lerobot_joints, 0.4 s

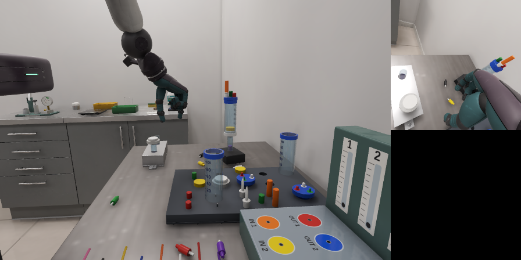R joints -26 45 17 116 -4 -15 -16, 385 341 168, -2 1 -100, 58 82 0, 34, tips 14 13 125, 15 81 125, 6 43 74, -10 40 66, -22 39 60. Torso joints 882. Base. Camera 594 -337 290, -19 95 -23, 98 19 -3
{"j1.pos": -25.8, "j2.pos": 44.5, "j3.pos": 17.3, "j4.pos": 116.5, "j5.pos": -3.5, "j6.pos": -14.6, "j7.pos": -16.2, "grip.pos": 35, "thumb_x.pos": 14.5, "thumb_y.pos": 13.1, "thumb_z.pos": 124.8, "index_x.pos": 15.3, "index_y.pos": 81.2, "index_z.pos": 125.3, "middle_x.pos": 6.2, "middle_y.pos": 43.1, "middle_z.pos": 73.8, "ring_x.pos": -9.8, "ring_y.pos": 40.0, "ring_z.pos": 65.7, "little_x.pos": -21.7, "little_y.pos": 39.0, "little_z.pos": 60.0, "t1.pos": 881.9, "forward.pos": 0.0, "left.pos": 0.0, "turn_left.pos": 0.0}

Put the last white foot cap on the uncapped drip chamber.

{"j1.pos": 14.4, "j2.pos": 52.0, "j3.pos": 49.3, "j4.pos": 108.5, "j5.pos": -29.8, "j6.pos": 11.0, "j7.pos": -30.0, "grip.pos": 36, "thumb_x.pos": 14.6, "thumb_y.pos": 12.8, "thumb_z.pos": 124.8, "index_x.pos": 15.3, "index_y.pos": 81.4, "index_z.pos": 125.3, "middle_x.pos": 6.2, "middle_y.pos": 43.2, "middle_z.pos": 73.6, "ring_x.pos": -9.8, "ring_y.pos": 40.0, "ring_z.pos": 65.8, "little_x.pos": -21.5, "little_y.pos": 39.1, "little_z.pos": 60.1, "t1.pos": 881.8, "forward.pos": 0.0, "left.pos": 0.0, "turn_left.pos": 0.0}
